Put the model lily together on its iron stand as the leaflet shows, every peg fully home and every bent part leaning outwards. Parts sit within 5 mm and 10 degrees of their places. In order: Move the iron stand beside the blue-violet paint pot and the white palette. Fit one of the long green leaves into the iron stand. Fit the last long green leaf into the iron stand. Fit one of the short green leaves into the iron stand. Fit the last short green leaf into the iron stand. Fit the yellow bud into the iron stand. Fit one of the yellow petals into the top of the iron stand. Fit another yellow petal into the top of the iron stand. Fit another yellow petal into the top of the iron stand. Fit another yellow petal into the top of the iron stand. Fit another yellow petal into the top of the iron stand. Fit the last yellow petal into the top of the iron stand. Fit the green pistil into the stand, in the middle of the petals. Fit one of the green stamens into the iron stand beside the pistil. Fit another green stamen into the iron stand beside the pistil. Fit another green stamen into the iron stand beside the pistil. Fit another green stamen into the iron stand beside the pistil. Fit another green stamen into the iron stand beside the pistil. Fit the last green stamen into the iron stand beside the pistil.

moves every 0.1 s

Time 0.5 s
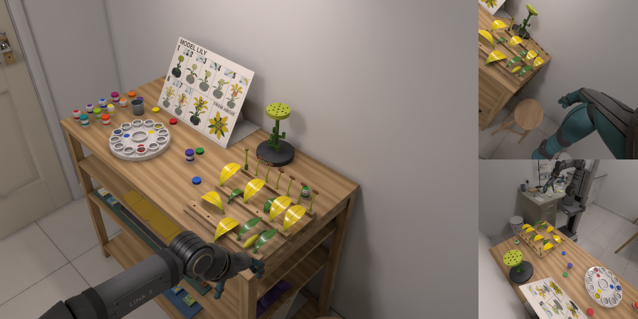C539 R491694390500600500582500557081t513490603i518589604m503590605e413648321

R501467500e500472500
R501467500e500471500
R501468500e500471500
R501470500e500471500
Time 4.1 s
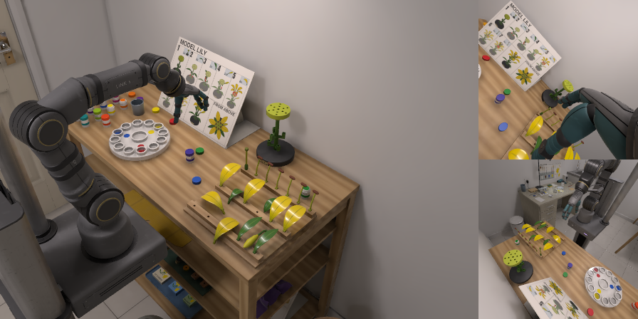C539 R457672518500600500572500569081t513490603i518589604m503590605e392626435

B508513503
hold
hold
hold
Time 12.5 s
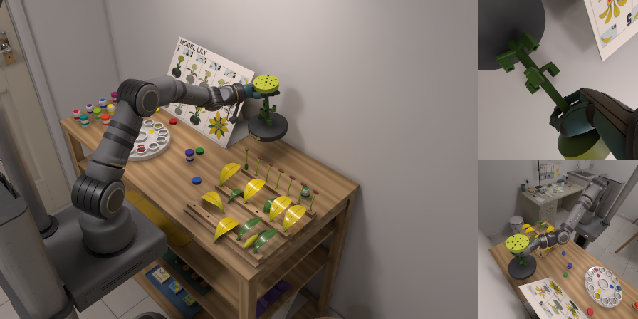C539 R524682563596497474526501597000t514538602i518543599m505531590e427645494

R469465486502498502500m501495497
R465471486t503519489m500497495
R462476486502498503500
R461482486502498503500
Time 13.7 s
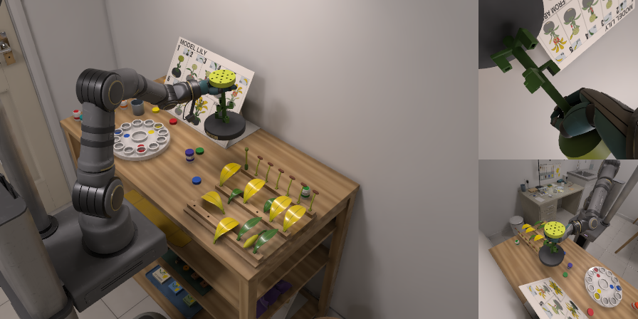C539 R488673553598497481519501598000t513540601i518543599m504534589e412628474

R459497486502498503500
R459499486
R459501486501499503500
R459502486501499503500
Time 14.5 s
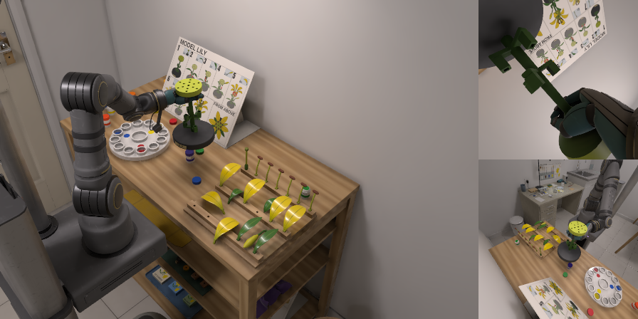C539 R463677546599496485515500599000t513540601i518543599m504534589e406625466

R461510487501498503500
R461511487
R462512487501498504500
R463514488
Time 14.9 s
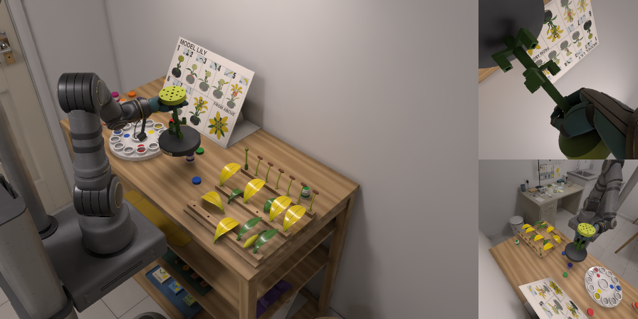C539 R451681542599496488512500599000t513540601i518543599m504534589e404625466

R465516488501498503500
R466519489
R469522490501498503500
R473526491
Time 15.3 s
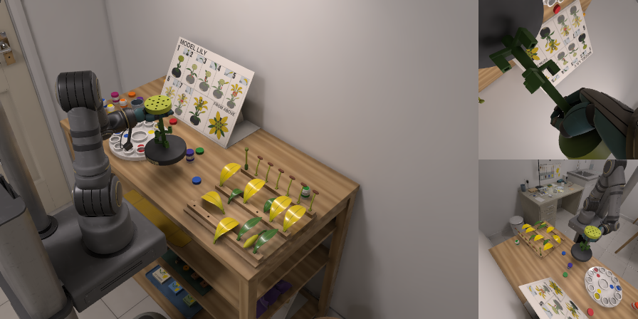C539 R440688540599496490510500600000t513540601i518543599m504534589e402626470

R477530492
R483533494
R487533495
R493524496
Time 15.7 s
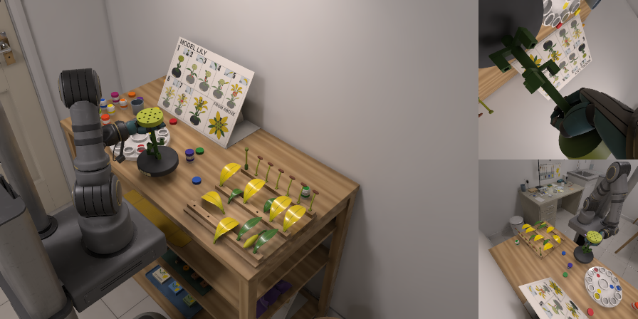C539 R433699538600496491509500600000t513540601i518543599m504534589e400630480

hold
hold
hold
hold
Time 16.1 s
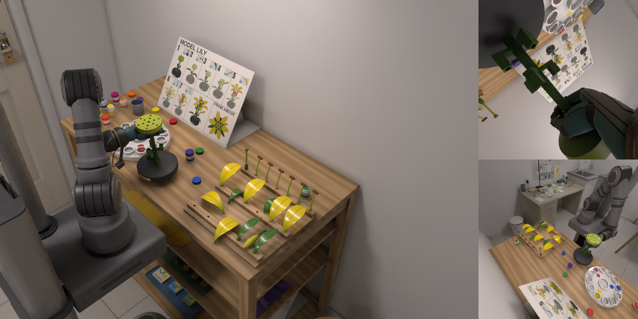C539 R432703538599496491509500600000t513540601i518543599m504534589e399632484

hold
R504499498
R508502498
R512506497
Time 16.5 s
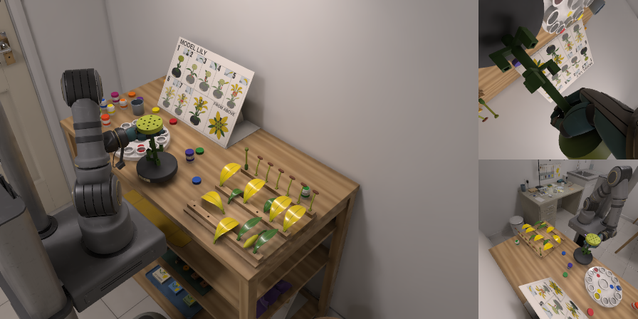C539 R433704538600496491509500600000t513540601i518543599m504534589e399632484

R514506497
R514507497
R513506497
R509506497
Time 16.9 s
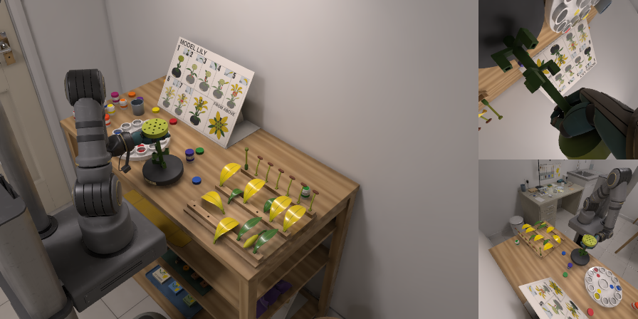C539 R437708537599496491509500600000t513540601i518543599m504534589e400634487

R505505498
R502505499
R501504499
R500504499
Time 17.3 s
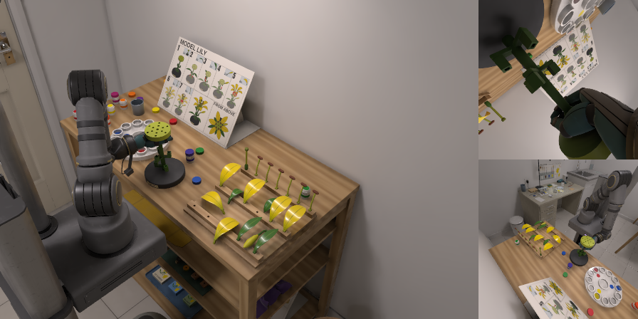C539 R438710537599496491509500600000t513540601i518543599m504534589e400636489

R500505498m501496499
R500507497m501494499
R500508497m502492498
Rm503491497
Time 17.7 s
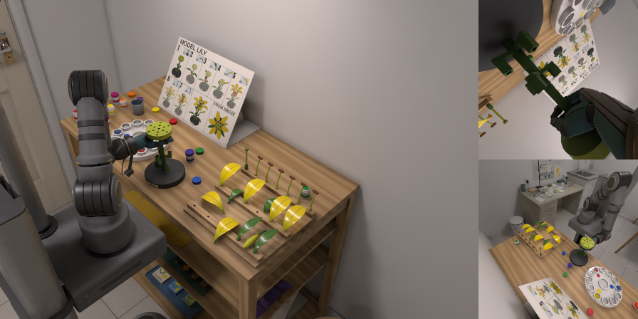C539 R438712537599498490510499599000t513540601i518543599m504532590e400637491

R500508496m503492495
R500506497m502494493
Rm500497493
Rm499500495
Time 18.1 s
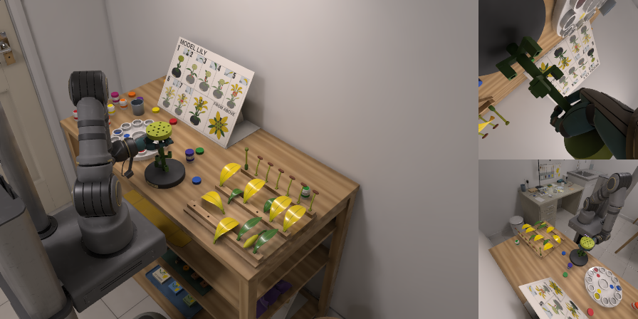C539 R438714537599499490510499599000t513539601i518544599m505530590e400638492

Rm499502496
Rm499501496
R501499500500500500500t501491503i499504504m500508509
Rt500473505i499517506m500514511
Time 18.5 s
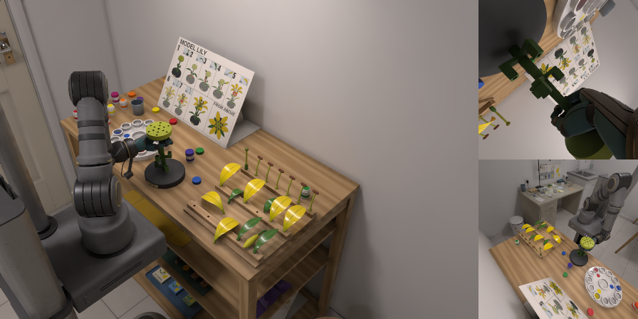C539 R438714537600499490510499600000t513541601i518545600m504533589e400638492

Ri499518505
Rt499479501i500516502m499516509
Ri500509501m499516507
Rm499516505
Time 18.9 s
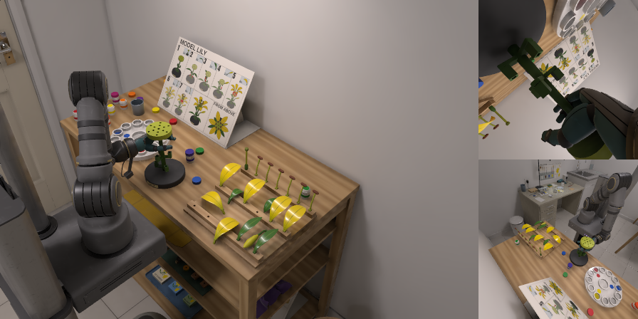C539 R438714537600499490510499600033t513514604i517565605m504553603e400638492

Rm500514502
hold
Rm500504500
hold
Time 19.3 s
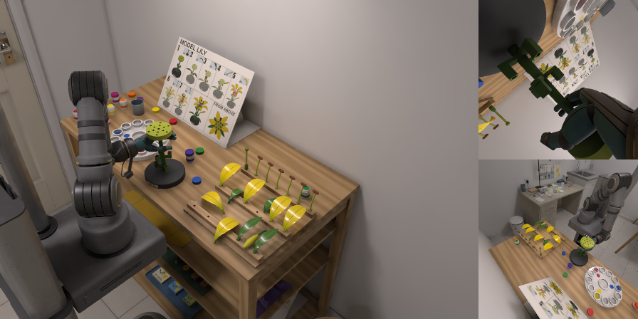C539 R438714537600499490510499600042t513512604i517567606m503566605e400638492

hold
R494502502
R485505504
R473505506
R463503506
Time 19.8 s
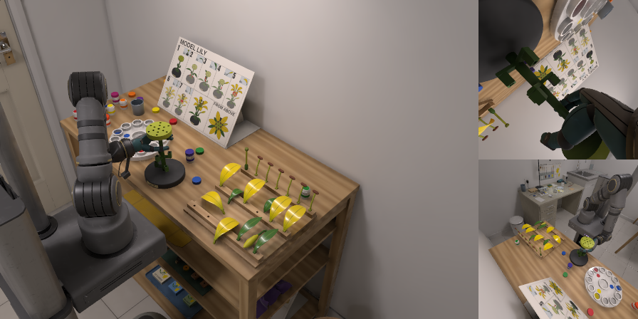C539 R434715538600499490510499600042t513512604i517567606m503566605e399639493

R454500505
R448495504
R452483502499501501500
R462469499498502503500
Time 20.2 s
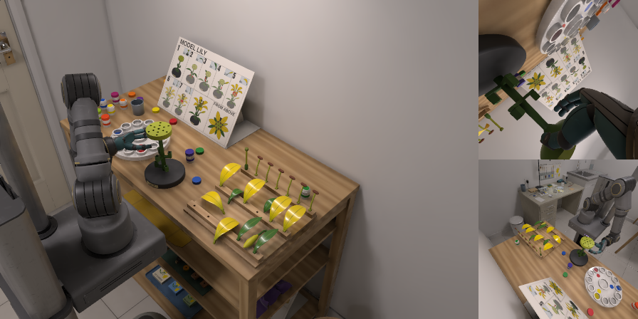C539 R419714540600499490510499600042t513512604i517567606m503566605e393641494

R481453493496503505500
R499441487493505508500
R514436481490508512500
R523436475487510515500
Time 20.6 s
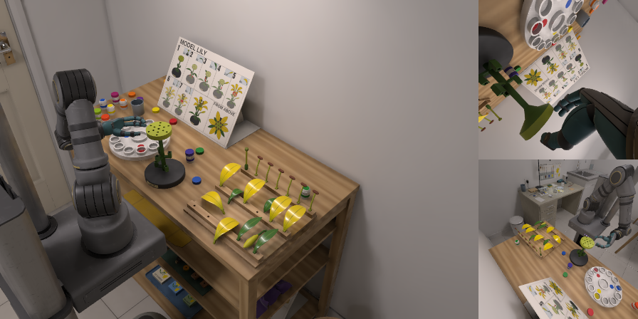C539 R415698537599506485514506599042t513512604i517567606m503566605e396630479

R530445469484512518500
R536456464482514520500
R541472459480516521500
R545487455479519522500
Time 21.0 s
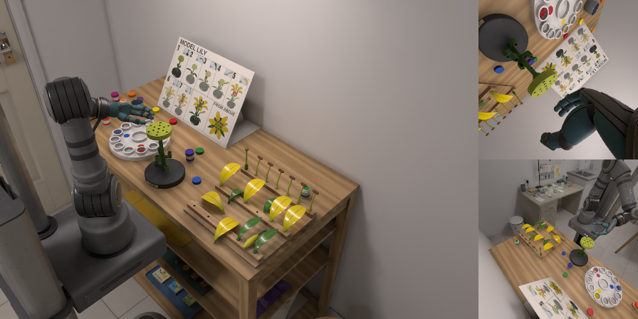C539 R425684526593521469525528593042t513512604i517567606m503567605e401623454

R549504453479522521500
R551518453479524520500
R554529454480527518500
R555536456481529517500
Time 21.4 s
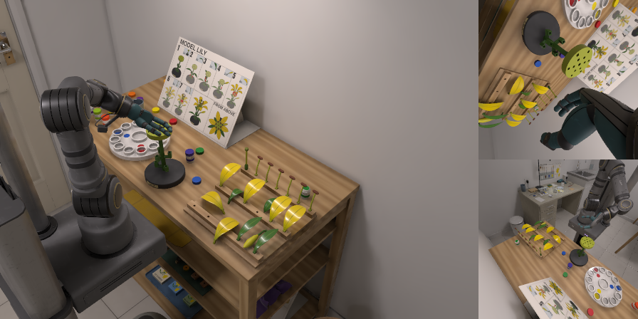C539 R440687510576530442536554576042t513512604i517567606m503567605e403623447

R556539459483531517500
R557540463485533517500
R557539469487533519500
R556539473488533521500
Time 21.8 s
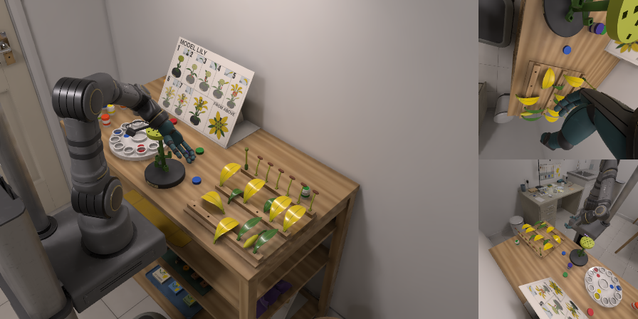C539 R456700497545529416546573550042t513512604i517567606m503567605e407624460

R555537480490531524500
R553535485492529525500
R549531490494527526500
R545529493495524525500
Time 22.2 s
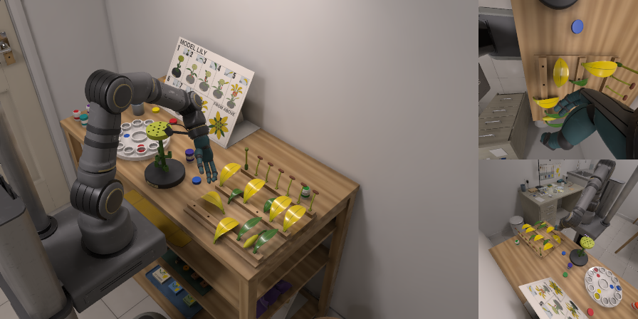C539 R471711491507527404537589527042t513512604i517567606m503567605e420631477

R538526496496521523500
R531523498497517520500
R521516500499511514500
hold
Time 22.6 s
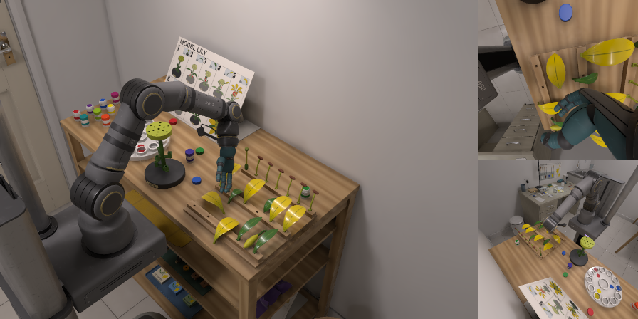C539 R480718490481522404521596518042t513512604i517567606m503567605e435642487

R505503499500502503500
hold
hold
R500500500
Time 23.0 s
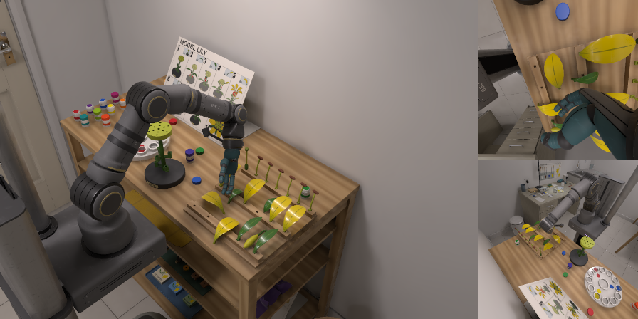C539 R482719490479521405518597517042t513512604i517567606m503567605e436644487

B500499500
B500490500
B500476500
B499463500
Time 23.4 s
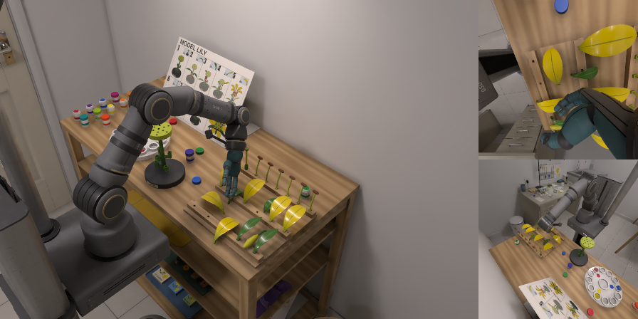C539 R486719486479521405519597517042t513512604i517567606m503567605e439644484

B499460499
B499467499
B500483500
hold
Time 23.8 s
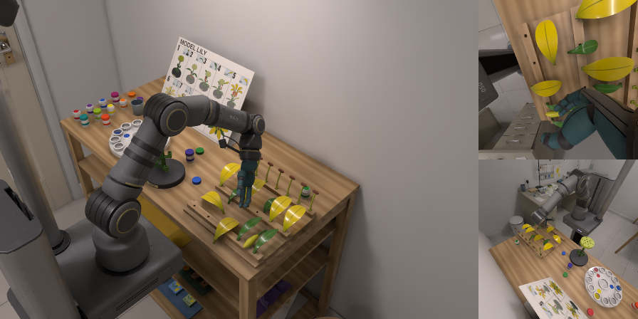C539 R494719477479521405518597518042t513512604i517567606m503567605e448644474

hold
hold
hold
Rt500504501i500496500m500496500
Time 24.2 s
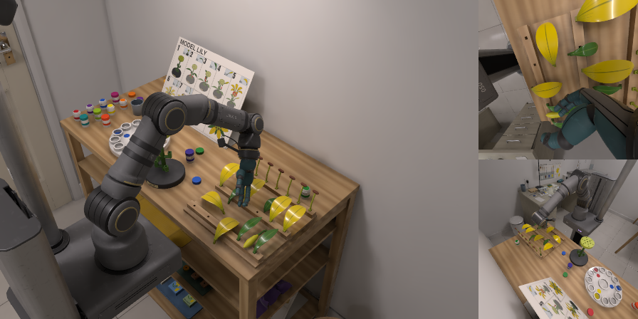C539 R493719478479521405518597517042t513512604i517566606m503566605e448644475

Rt500513501i500488500m500488500
Rt500512500
hold
hold
